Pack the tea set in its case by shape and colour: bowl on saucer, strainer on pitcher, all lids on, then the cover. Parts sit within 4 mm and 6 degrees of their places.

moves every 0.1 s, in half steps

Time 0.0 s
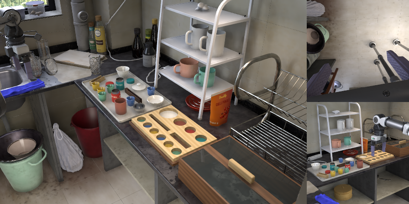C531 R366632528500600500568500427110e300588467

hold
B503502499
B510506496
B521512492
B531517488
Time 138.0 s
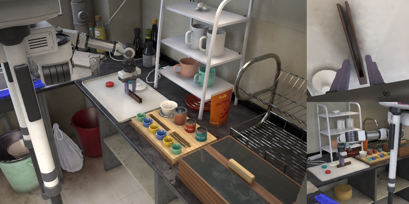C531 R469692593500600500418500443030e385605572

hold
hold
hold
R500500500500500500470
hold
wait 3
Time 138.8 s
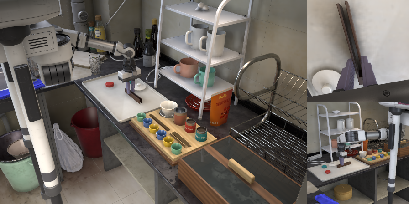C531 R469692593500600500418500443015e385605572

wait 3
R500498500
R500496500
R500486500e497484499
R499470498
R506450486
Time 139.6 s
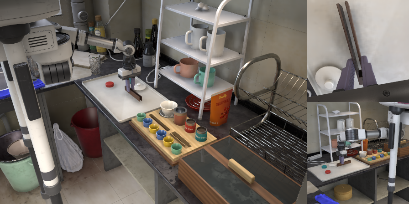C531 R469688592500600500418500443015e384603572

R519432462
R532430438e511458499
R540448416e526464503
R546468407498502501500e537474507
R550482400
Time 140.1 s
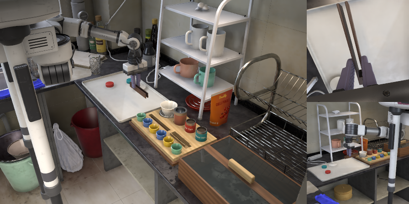C531 R478674573500600500417500444015e389594573

R551492398500502500500
R551498398e562498512
R550502400500502500500e574498511
R550502400e578500509
R550506400e583506506
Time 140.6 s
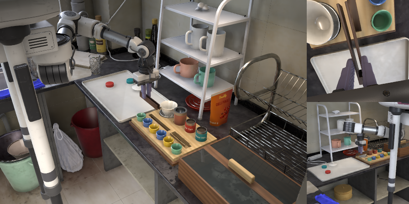C531 R492673545500600500417500445015e407593576

R550512400e590512503
R545522409498502501500e589518499
R538532426e576522497
R525538450e550524498
R512538479e526522499
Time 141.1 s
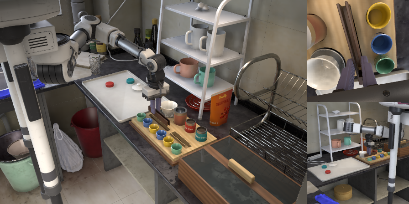C531 R501681526499600500416499446015e428598575

R503526496499500498500
R501512502
R498502501
hold
hold
R500502500
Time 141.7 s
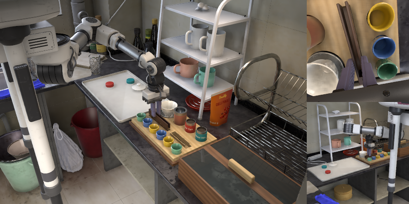C531 R501684526500600499416499446015e429600575

R500506500502500499500
R498510501
R498512501
R500512500
R500510500
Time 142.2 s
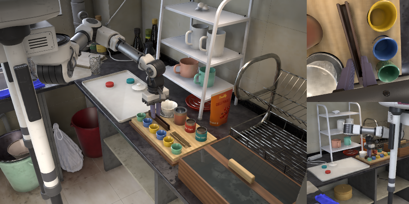C531 R501686526500600500416500446015e429601575

R500510500
R500512500
R500512500
R500510500
R500508500
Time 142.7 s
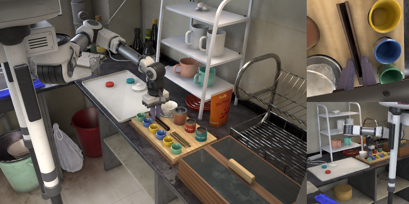C531 R501689526500600500416500446015e430603575

hold
hold
R501500502501500502518
hold
hold
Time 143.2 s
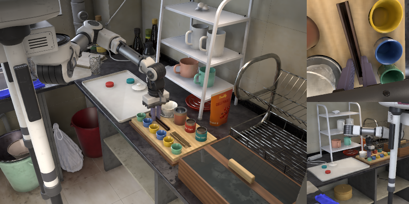C531 R501689526499600500416500446015e430603575

hold
hold
hold
hold
hold
R500494500
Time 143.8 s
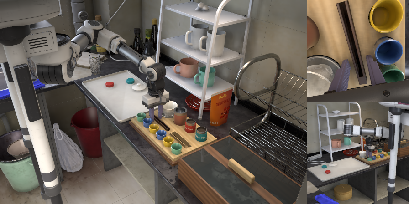C531 R501690526499600501416500446033e430603575

R499478498
R500460500
R497444508e481464502
R493434523e470458501
R487442555e448466503
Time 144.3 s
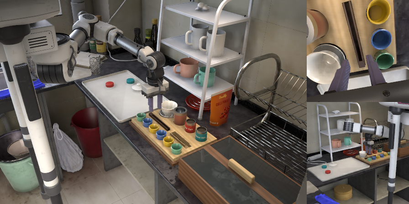C531 R500676530499600501416500446033e426596575

R476460585e428476504
R472476602e421482503
R471488605e431494500
R472494607e439500498
R473498609e447502497
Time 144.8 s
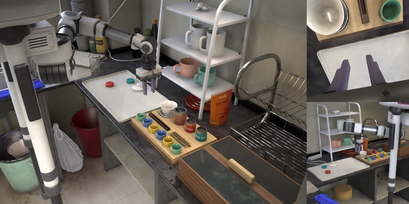C531 R493671557499600500416500446033e408593576

R473500609e452506497
R472500607499500498500e458506496
R472500607e467506496
R473500609e474508497
R472504607e484512499
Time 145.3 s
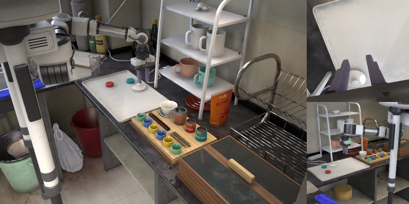C531 R486672587500600499416500446033e398595575

R472508607e491512500
R471516605e499520503
R474526602e506524504
R481542580
R487554555
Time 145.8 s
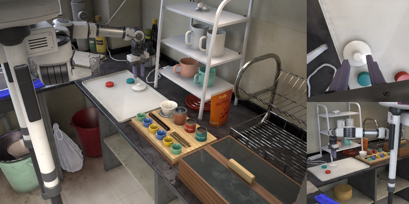C531 R479679612500600499416499446033e398601575

R493550528
R500538509
R502520499
R500506500
hold
hold
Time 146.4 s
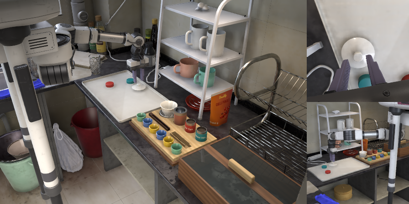C531 R478686614500600500416500446033e399606576

R500516500500498500500
R500532500e505510502
R499534498
R502524499
R500514500
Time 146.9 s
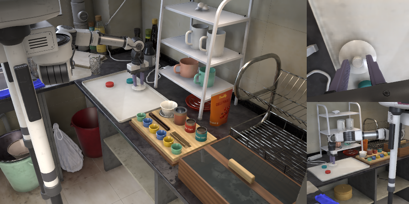C531 R478692614500600500416500445033e400609576

hold
R500500500
hold
R500500500500500500467
hold
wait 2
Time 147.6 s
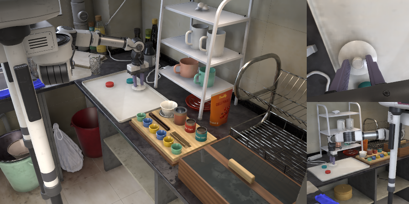C531 R478693614500600500416500445024e400609576

hold
hold
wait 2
R500498500
R500496500
R500492500
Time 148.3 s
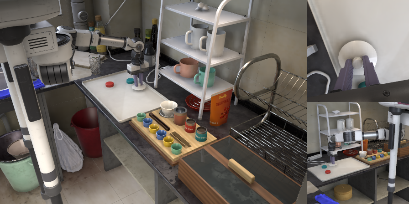C531 R478692614500600500416500445020e400609576

R502480499
R501462497
R505436491
R508416480e495454498
R518410463e498444496
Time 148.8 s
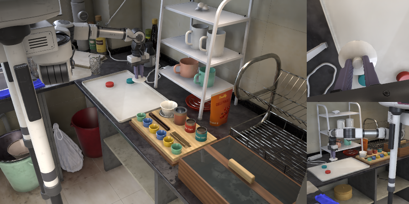C531 R480677611500600500417500445020e398602576

R528418447e505446496
R537436429
R543452419
R546470411e522478500
R549484408e530482501
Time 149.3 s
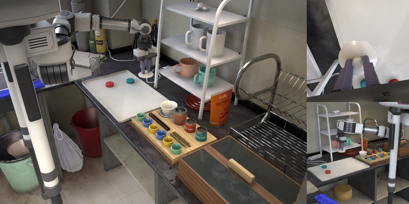C531 R490663590500600500417500445020e401592575

R550494405e537488502
R550500405e543490501
R548500406
R548500406
R550502405e557494499
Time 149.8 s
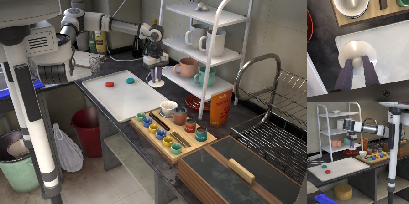C531 R503663565500600500417500445020e413590575

R550506407
R549510408
R546516411e570508493
R538526426e560506491
R528536447
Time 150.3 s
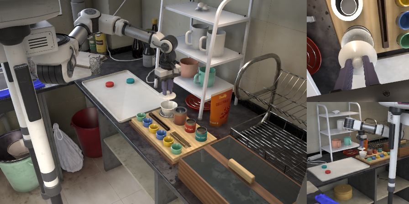C531 R515668542500600500416500445020e430590574

R516538472
R505530491
R500518500
hold
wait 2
R500502500
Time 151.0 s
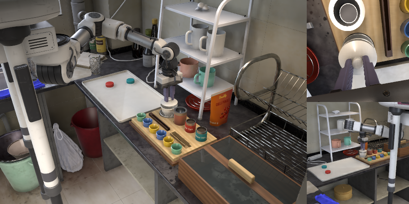C531 R516673540500600500417500445020e434594573

R500506500
R500510500501502502500
R500512500
R500512500
R498510501
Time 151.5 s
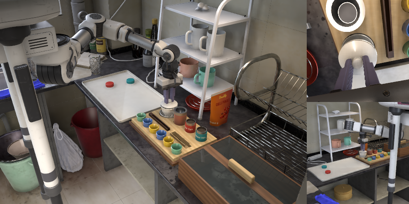C531 R516676540499600500416499446020e435595573

R498508501
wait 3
R500500500500500500540
R500500500500500500540
R500500500500500500540
R500500500500500500540
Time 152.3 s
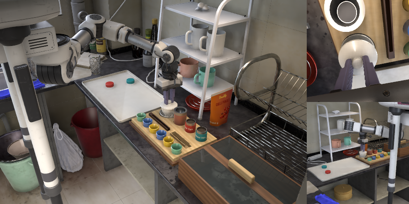C531 R516677540499600500416499446020e435596574

R500500500500500500540
R500500500500500500531
hold
hold
hold
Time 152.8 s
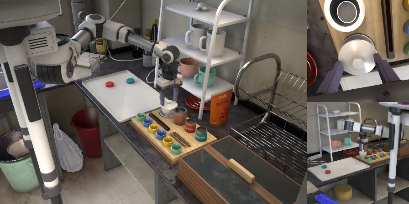C531 R516677540499600500416499446061e435596574

R500498500
R498488501
R495474504
R485466525e477478502
R471464554e452474506
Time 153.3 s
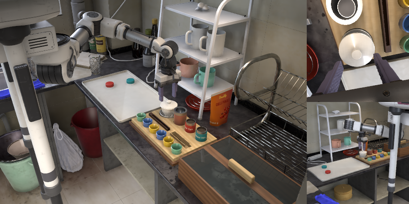C531 R514671544499600500416499446061e432593574

R458472578e433482508
R450482589e424492508
R449490596e429496505
R447494597e430498503
R446498595e440502500
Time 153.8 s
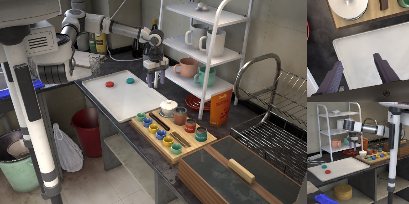C531 R500667568500600500416500446061e413591575

R446500595e444504498
R447500597e450506498
R449500596e452508497
R449500596e461510497
R449500596e467508496
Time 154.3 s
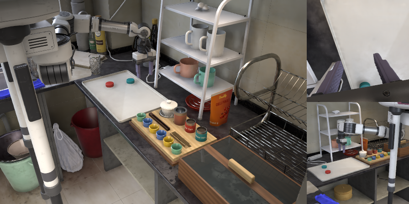C531 R486667594499600500416499446061e400593575

R446500595e474508497
R446502595e479508497
R449508596e486510498
R448516594e495522503
R452532590e499528503
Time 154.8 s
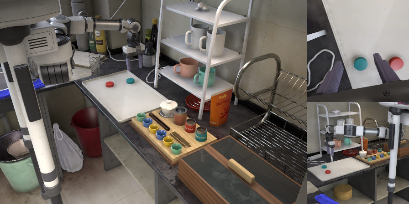C531 R472670620499600499416499446061e395596574

R456548583e506532504
R467562565
R477572540
R489566519
R499548507
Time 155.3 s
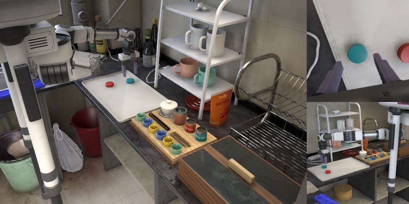C531 R466686632499600499416499446061e398607576

R501528502
R500512500
hold
hold
R502518499499498498500e505504502
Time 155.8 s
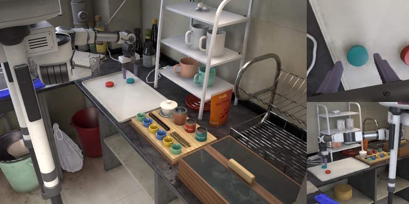C531 R466689632499600500416499446061e398609576

R502534499
R502534499
R500526500
R500514500
hold
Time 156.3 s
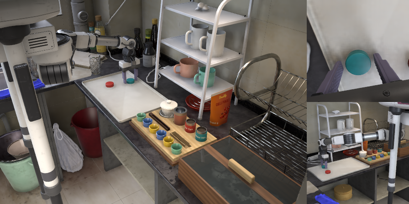C531 R466696632500600499416500445061e399613576

hold
R500498500500500500460
R500500500500500500460
R500500500500500500460
hold
R500500500500500500460
R500500500500500500490
R500500500500500500490
R500500500500500500490
R500498500
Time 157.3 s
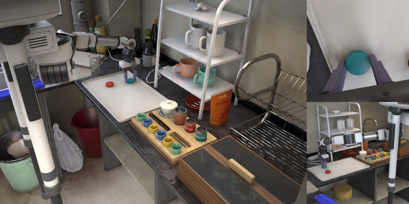C531 R466696632500600499416500445046e399613576

hold
R500492500
R499478498
R501458497
R505432491e489460501
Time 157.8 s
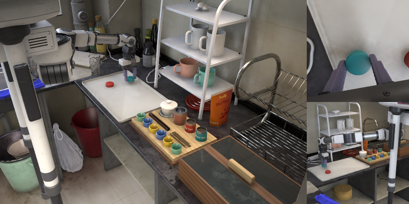C531 R466691632500600500416500445045e398611576

R512412479497500499500e488448497
R523408460e489446496
R534418441497500499500e491450495
R544436425e493458495
R549456414497500499500e498472496
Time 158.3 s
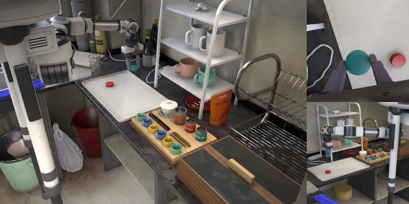C531 R473669620501600499417500445045e395597575

R553474408495500498500e506482499
R556488404e513484500
R558496403496500497500e519490502
R558500403e524498504
R556500404496500497500e529496504
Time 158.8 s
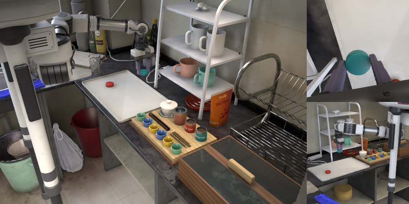C531 R488665594502600496417500445045e399593575

R556500404e538494504
R556500404496502497500e542498504
R558500403e546500504
R558500403495500498500e555498503
R558498403
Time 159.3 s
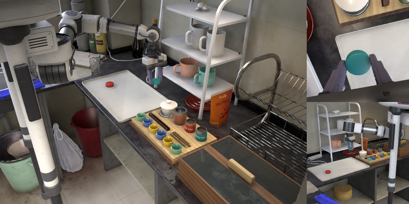C531 R503665568504600493416500445045e411592576

R556500404
R556500404496500497500e567504496
R556500404e570500493
R556498404496500497500e573498489
R558498403e575500486
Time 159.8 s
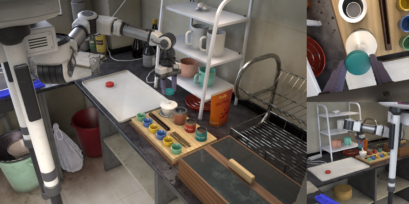C531 R518665542505599491416499445045e429592574

R558500403496500497500e578504482
R558500403e580502477
R556500404496500497500e580504472
R556500404e580506468
R556502404496500497500e580510464
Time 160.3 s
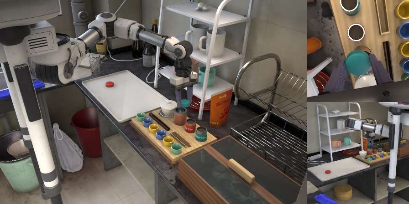C531 R533665516507599489416499445045e451593567

R556508404e581508456
R555516407496500497500e579514453
R547526422e563522461
R534536441e547524468
R520538468499500498500e528518480
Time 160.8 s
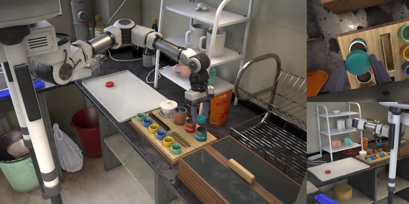C531 R546671493508599487416499445045e470598556

R508532489e512516492
R501518502
R498506501
hold
hold
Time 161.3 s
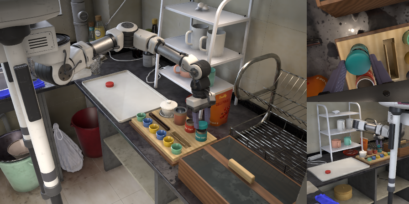C531 R547675492508599486416500445045e471600555

R500500500
R499504498
R496510497500502500500
R496512497
R499510498
R502508499
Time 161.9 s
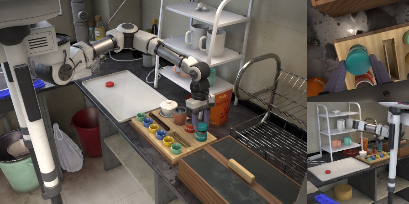C531 R546678491508599486416499446045e472601555

R503506496
R504504494504500503500
R503502496512500507500
R502504499516500510500
R500504500515500508500
